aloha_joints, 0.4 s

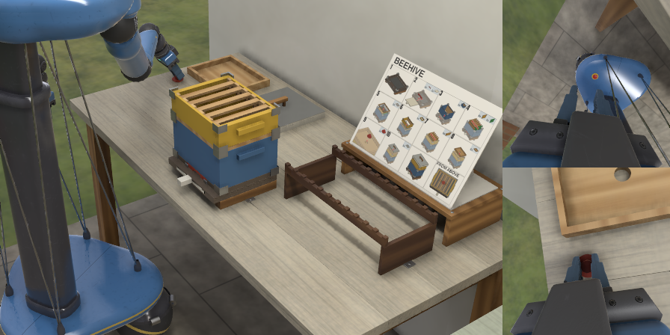R joints -25 39 54 -25 -76 57, 699 -33 28, 43 -25 -87, -50 -87 0, 20. L joints 5 -36 139 0 -102 -5, 215 228 -2, 1 1 -100, 0 -100 -1, 32. Torso joints 577. Base. Camera -1650 -1455 1381, 76 36 -54, 43 -90 1
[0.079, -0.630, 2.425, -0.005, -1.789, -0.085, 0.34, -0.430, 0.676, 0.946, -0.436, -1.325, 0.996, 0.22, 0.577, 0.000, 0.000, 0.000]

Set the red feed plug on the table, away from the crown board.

[0.078, -0.632, 2.426, -0.005, -1.788, -0.084, 0.34, -0.427, 0.611, 1.157, -0.424, -1.455, 0.932, 0.00, 0.577, 0.000, 0.000, 0.000]
